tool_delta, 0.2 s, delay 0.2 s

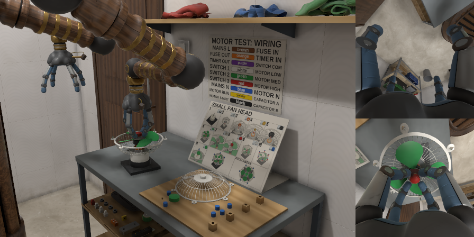R -177 469 1374, 1 100 0, -88 0 48, 36, tips 0 -28 178, 28 0 179, 0 28 179, -28 0 178. L -574 310 1640, 0 100 0, 77 0 -64, 195, tips 0 110 179, 110 0 179, 0 -110 179, -110 0 179. Base. Camera 634, 0 28 96, 100 1 0

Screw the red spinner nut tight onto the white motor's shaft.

R500501500500500489501t500500500i500500500m500500500r500500500 L500500500500500500500 B500500500
